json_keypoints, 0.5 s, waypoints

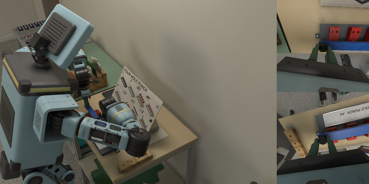R 301 -161 105, 0 0 -100, 1 100 0, 27. L 301 163 105, -1 1 -100, -22 -98 0, 26. Base. Camera -164 -1276 1280, 40 69 -60, 85 -52 -4
{"right": {"points": [301.5, -161.5, 225.1, 301.3, -184.9, 105.1, 301.6, -137.9, 105.1]}, "left": {"points": [302.5, 162.3, 224.6, 295.9, 140.5, 104.6, 306.0, 185.8, 104.7]}, "base": [0.0, 0.0, 0.000]}

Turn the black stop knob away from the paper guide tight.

{"right": {"points": [302.1, -161.1, 225.9, 293.1, -166.8, 105.9, 310.8, -157.6, 105.8]}, "left": {"points": [306.0, 162.0, 225.6, 295.6, 159.2, 105.7, 315.4, 164.6, 105.6]}, "base": [0.5, -0.3, 0.000]}
